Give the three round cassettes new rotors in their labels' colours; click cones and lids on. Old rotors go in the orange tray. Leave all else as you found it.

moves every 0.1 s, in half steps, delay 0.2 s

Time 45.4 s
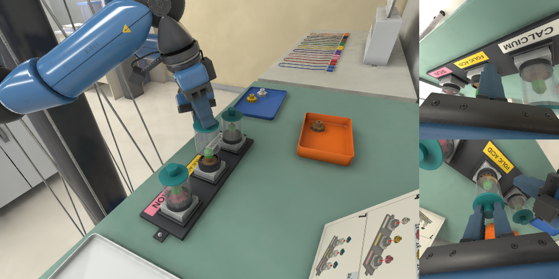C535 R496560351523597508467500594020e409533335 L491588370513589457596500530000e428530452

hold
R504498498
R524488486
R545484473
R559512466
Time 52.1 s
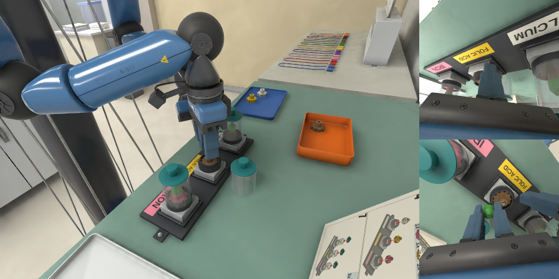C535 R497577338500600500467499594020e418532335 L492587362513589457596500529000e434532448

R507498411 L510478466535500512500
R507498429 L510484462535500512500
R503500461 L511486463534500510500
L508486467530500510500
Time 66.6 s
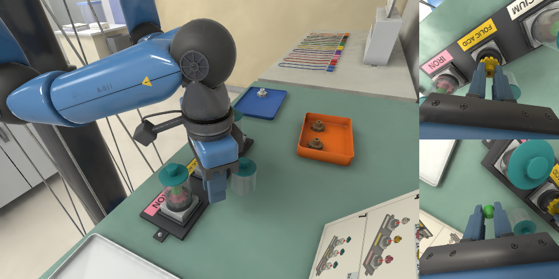C535 R498576314500600501467499595020e421532331 L495582350500600500596500529016e455532419

L500504500
hold
hold
L500508500
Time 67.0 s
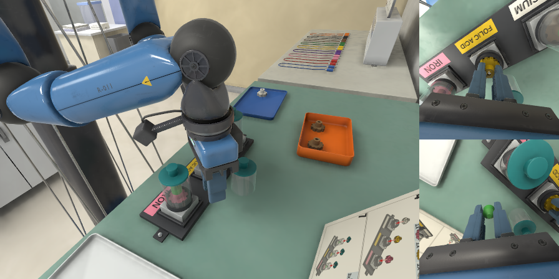C535 R498576314500600501467499595020e421532331 L495585351500600500596500529016e454532419

L500518500500500500514
L498514501
hold
hold
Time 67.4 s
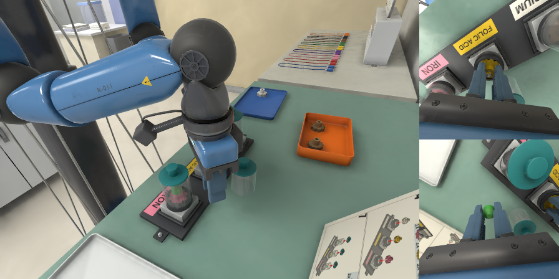C535 R498576314500600501467499595020e421532331 L495588351500600500596500529019e454532419

L500494500
L500470500
R500498504 L499448507497500499470
R498498528 L494456541489500496500
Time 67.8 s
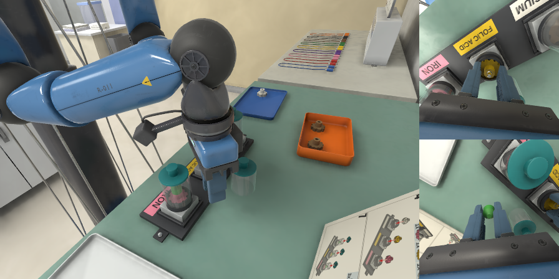C535 R498576314500600501467499595020e421532331 L495585351500600500596500529030e454532419

R495498556 L488476580482500496500
R492496582 L487492598477500494500
R491496598 L491502603476500492500
R494496604 L509512598476500492500
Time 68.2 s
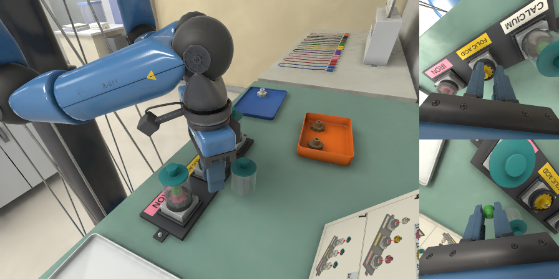C535 R497576325500600500467500595020e419532333 L493579365503599487596501529006e444534436

R494498599 L527520589475500490500
R495500583 L543530581475500490500
R496500563 L553534574476500492500
R499498534 L550530564480498492500
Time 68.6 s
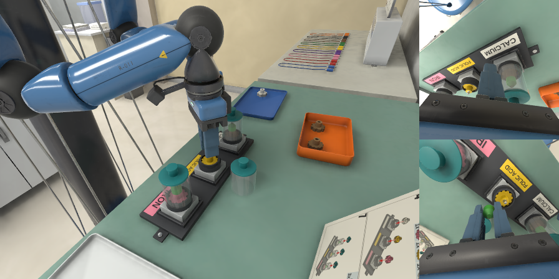C535 R496575348500600500467500594020e418532337 L500584388510593466596501529000e425530447

L539524552486498494500
R501500502 L521514530492500497500
hold
hold
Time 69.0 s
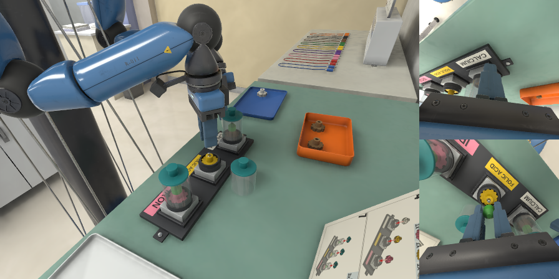C535 R496575351500600501467499595020e418532337 L507588397513589456596500529000e421530440

hold
R497512499 L500500500
R497526499
R497530499
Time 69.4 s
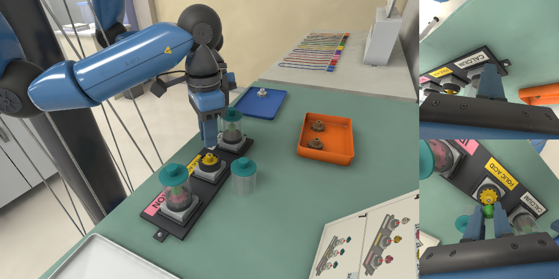C535 R495576351500600501467499595020e418532337 L507588397513589457596500529000e421530440

R497528499
R497522499
R500514500
R500512500
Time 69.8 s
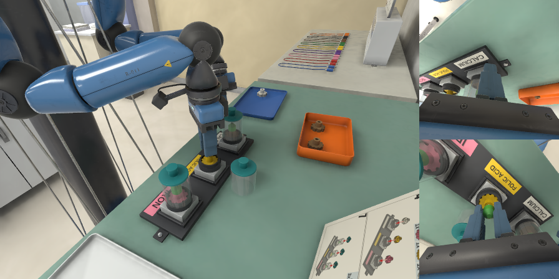C535 R495583351500600500467499594020e417533337 L507588397513589457596500529000e421530440

R500512500
hold
hold
R500510500
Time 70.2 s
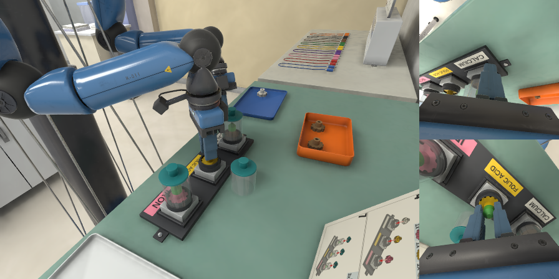C535 R495584351500600500467500595020e417533337 L507588397513589457596500529000e422530440

R500514500
R500518500
R500520500
R500512500
R500502500
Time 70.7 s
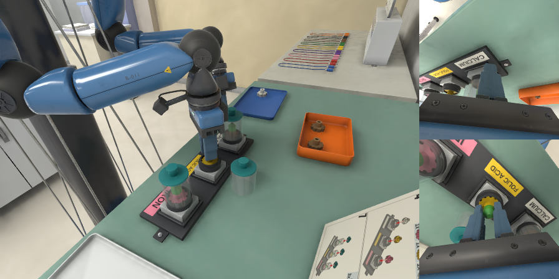C535 R495585351501600500467500595020e417533337 L506588397513589457596500529000e422530440

R500498500
R500494500
R498494501
hold
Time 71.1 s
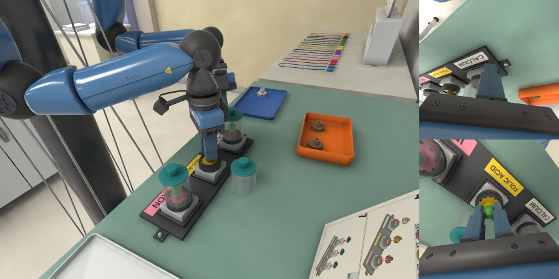C535 R495585351500600501467499594020e416533337 L507588397513589457596500529000e422530440

hold
hold
hold
R500504500
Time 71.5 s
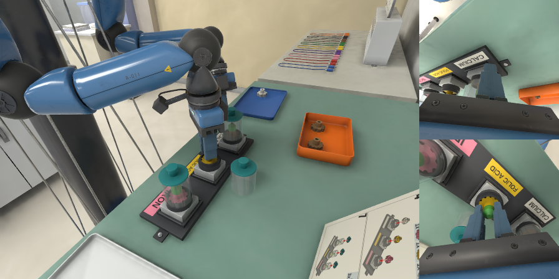C535 R495584351500600501467500594020e416533337 L507588397513589457596500529000e421530440

R500508500500500500518
hold
hold
hold
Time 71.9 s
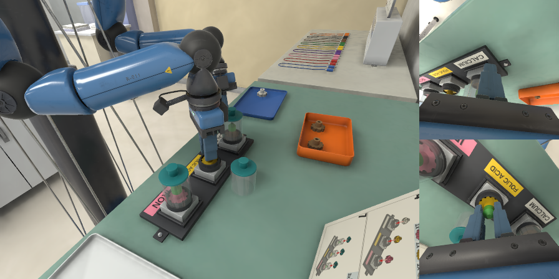C535 R495585351500600500467500594024e416533337 L507588397513589457596500529000e422530440

hold
hold
R500496500
R500480500
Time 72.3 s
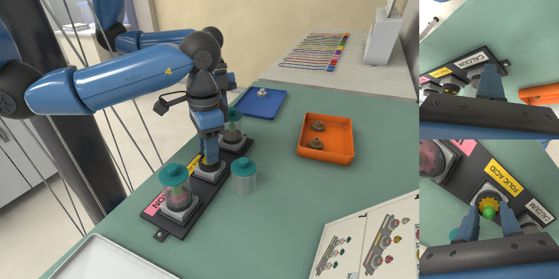C535 R495585351500600501467499594038e416533337 L507588397513589457596500529000e422530440

R504462498499500498500
R524460486501500493500
R548468471506500486500
R564484463508500480500
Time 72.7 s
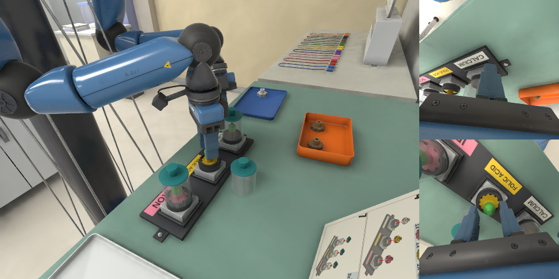C535 R497579349503600501467500594038e418532337 L507588397513589457596500529000e422530440

R571496458508500476500
R563500464506500477500
R545500473504500482500
R522500487
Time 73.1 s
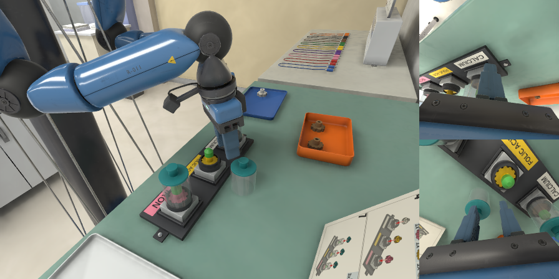C535 R510577342517598506467500594038e422532335 L507588397513589457596500529000e421530440

R507500496501500497500
hold
hold
R498512501
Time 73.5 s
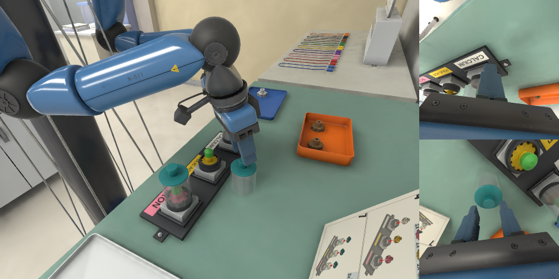C535 R515577339523597508467500594038e422532335 L507588397513589457596500529000e421530440

R498526501
R498532501
R500528500
R500518500
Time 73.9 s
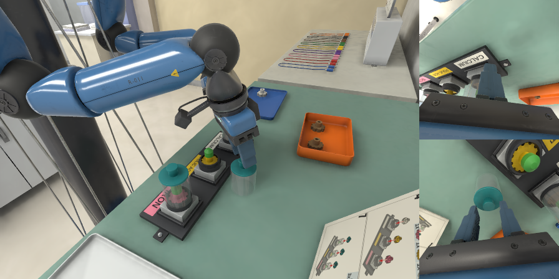C535 R515581339523597508467500594038e422532335 L507588397513589457596500529000e422530440

hold
R498500501
R498500501500500500462
hold
hold
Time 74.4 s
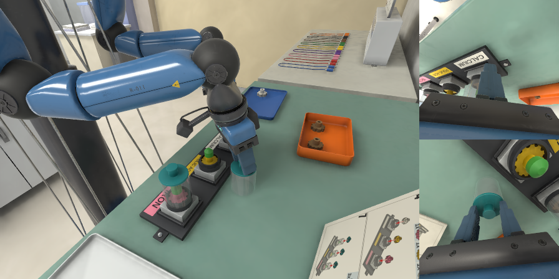C535 R515584340523597508467500594038e422532335 L507588397513589457596500529000e422530440

hold
hold
hold
R500498500
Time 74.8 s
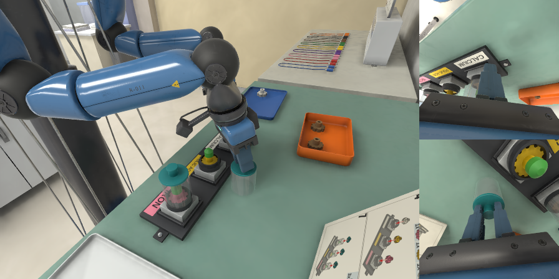C535 R515584340523597508467500594020e421532335 L507588397513589457596500529000e422530440

R500492500
R500478500
R498454501
R496432504
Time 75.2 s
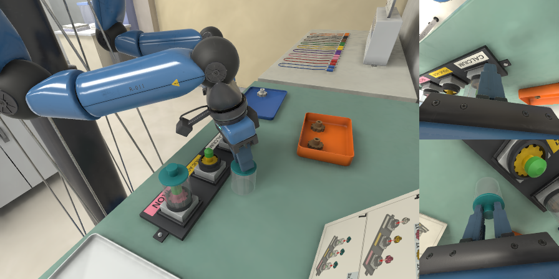C535 R515582340523597508467500594020e422532335 L507588397513589457596500529000e422530440

R483414511
R469408518
R448428530
R435458539
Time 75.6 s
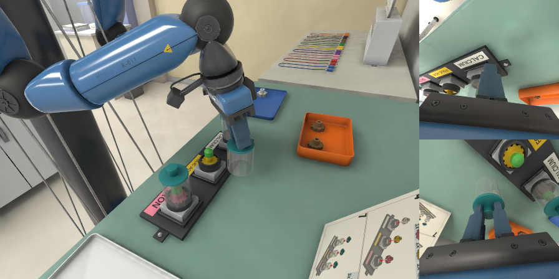C535 R511564342523597508467500594020e421532335 L507588397513589457596500529000e422530440

R433488540
R442508536
R466510521
hold
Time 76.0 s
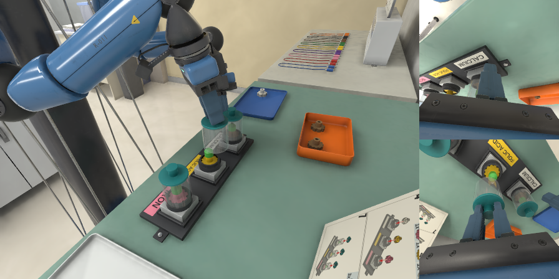C535 R497559350523597508467500595020e411533336 L507588397513589457596500529000e422530440

hold
hold
R500500500
hold
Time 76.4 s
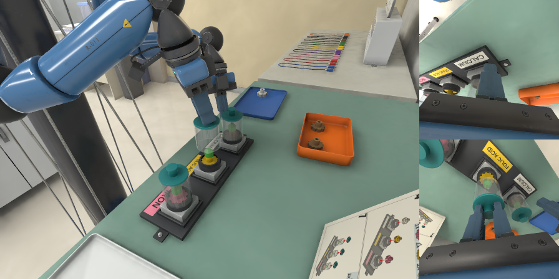C535 R496560351523597508467500594020e409533336 L507588397513589457596500529000e421530440

hold
R498518501
R498536501
R498542501
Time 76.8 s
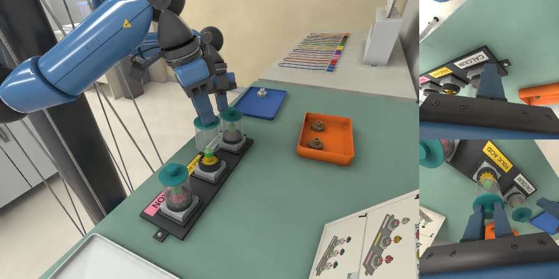C535 R496562351522597508467500594020e409533335 L507588397513589457596500529000e422530440

R497538499
R497528499
R500516500
R500512500
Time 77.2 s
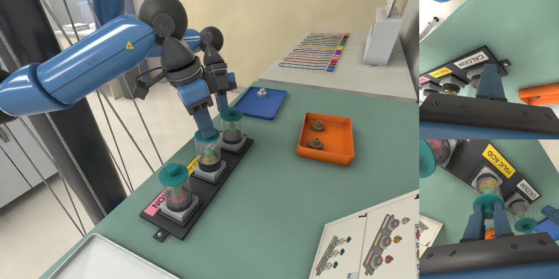C535 R495571351523597508467500594020e405534335 L507588397513589457596500529000e422530440

R500512500
hold
R498502501
hold
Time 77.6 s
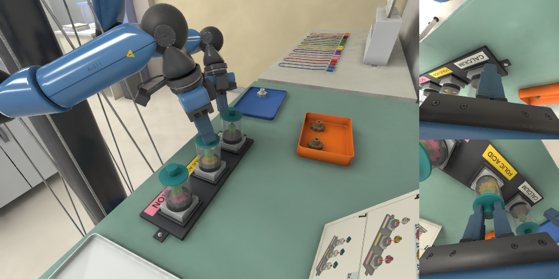C535 R495572351523597508467500594020e405534335 L507588397513589457596500529000e422530440

hold
R500502500500500500518
hold
hold
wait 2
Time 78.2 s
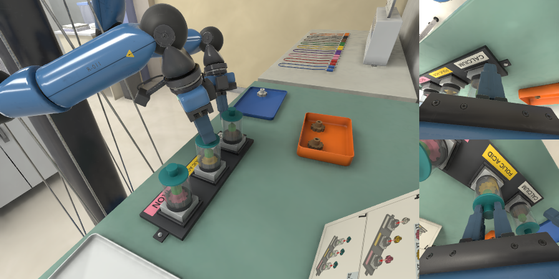C535 R495572351523597508467500594034e405534335 L507588397513589457596500529000e422530440

hold
R500488500
R502460504
R514452524
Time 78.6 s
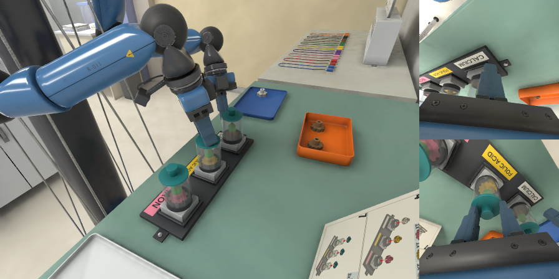C535 R495571351523597508467500594038e405534335 L507588397513589457596500529000e422530440

R536472558
R548492583
R553498592
R548500583
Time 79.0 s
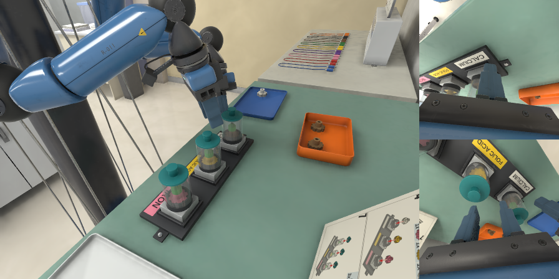C535 R503565365523597508467500594038e415533338 L507588397513589457596500530000e421530440

R540502567
R527500545
R510498520
hold
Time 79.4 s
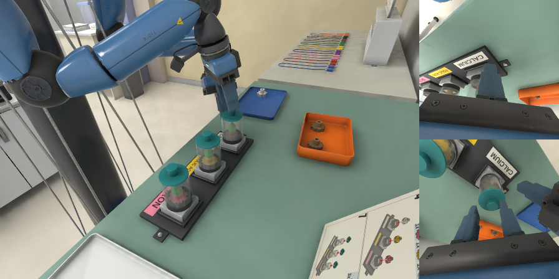C535 R511565378523597508467500594038e426530344 L507588397513589457596500529000e422530440

hold
hold
hold
R502514499
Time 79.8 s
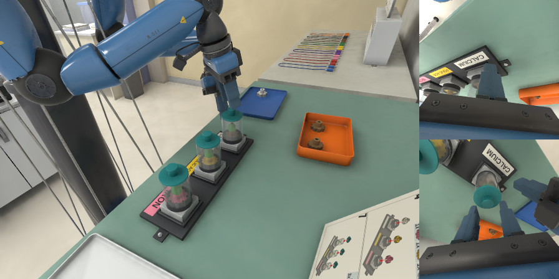C535 R511565378523597508467500594038e426530344 L507588397513589457596500529000e421530440

R504528498
R502532499
R502530499
R502518499
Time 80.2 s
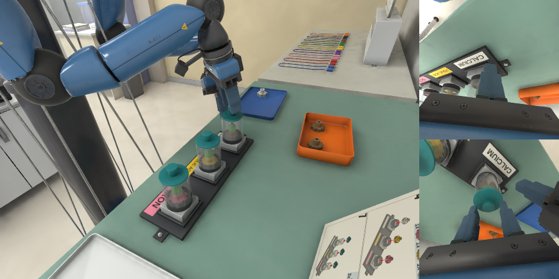C535 R512570378523597508467500594038e426530344 L507588397513589457596500529000e422530440

R500504500
hold
R498500501500500500462
hold
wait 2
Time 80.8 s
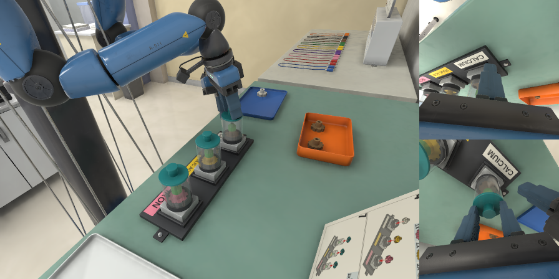C535 R512572378523597508467500594038e425530344 L507588397513589457596500529000e422530440

R500500500
hold
R500498500
R500492500
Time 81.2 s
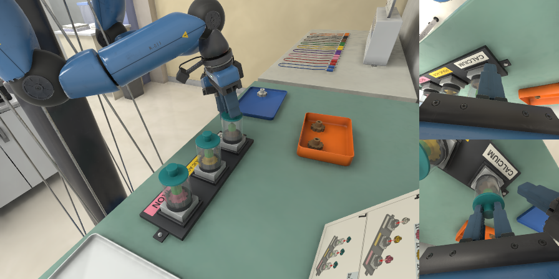C535 R512572378523597508467500594020e425530344 L507588397513589457596500529000e422530440

R500482500
R500468500
R500456500
R500454500
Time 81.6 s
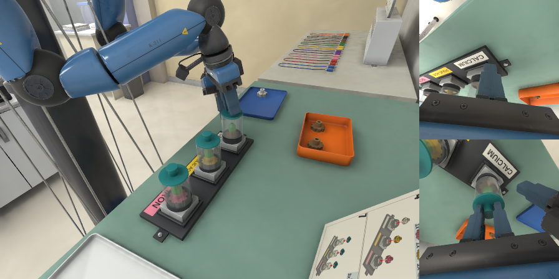C535 R512568378523597508467500594020e426530344 L507588397513589457596500529000e422530440

R500458500
R500474500
hold
hold
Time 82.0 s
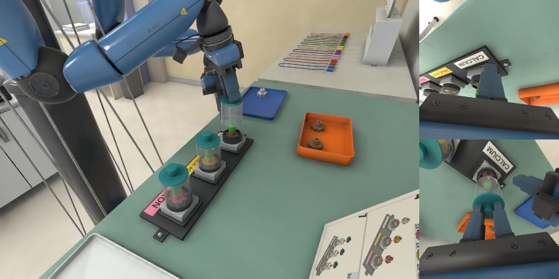C535 R512560378523597508467500594020e428530345 L507588397513589457596500529000e422530440

R500500500
R504498498
R524488486
R547486472
R559512466
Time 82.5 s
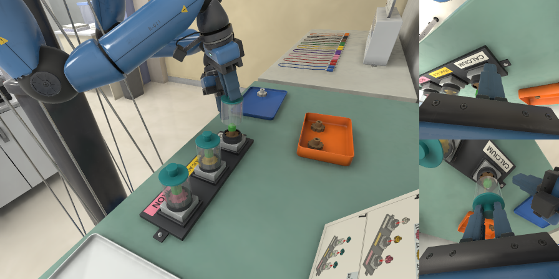C535 R513560377523597508467500594020e430529345 L507588397513589457596500529000e422530440

R562548462
R556574465
R547584472
R528578484
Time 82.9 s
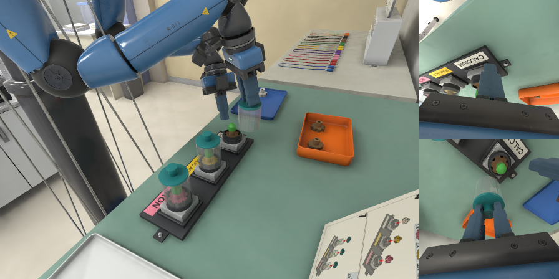C535 R526566370522597508467500594020e438526344 L507588397513589457596500529000e421530440

R510568493
R501546497
R498524501500500500516
hold
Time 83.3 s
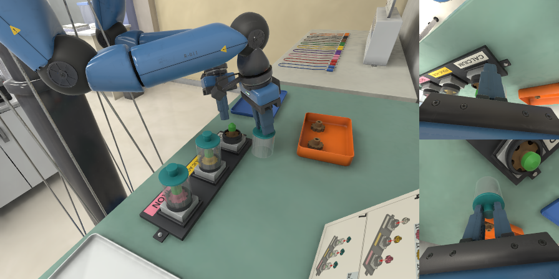C535 R531583366523597508467500594020e440526343 L507588397513589457596500529000e422530440

R500502500
hold
hold
hold
